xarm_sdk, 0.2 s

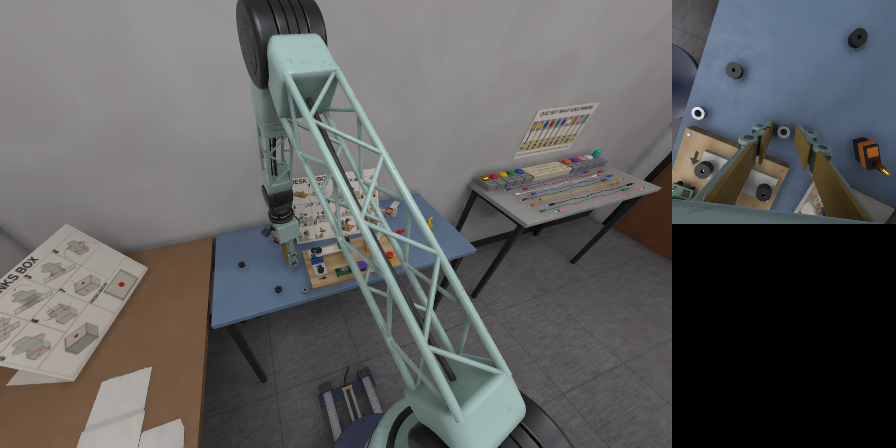R 766 162 26, 0 0 -100, 96 27 0, 44. Base. Camera 60 184 826, 71 -23 -66, -31 -95 0
arm.set_servo_cartesian([765.9, 161.7, 26.1, 180.0, -0.3, 105.5])
arm.set_gripper_position(211)
base.move(0.0, 0.0, 0.0)

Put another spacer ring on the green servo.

arm.set_gripper_position(18)
base.move(0.0, -0.1, 0.0)
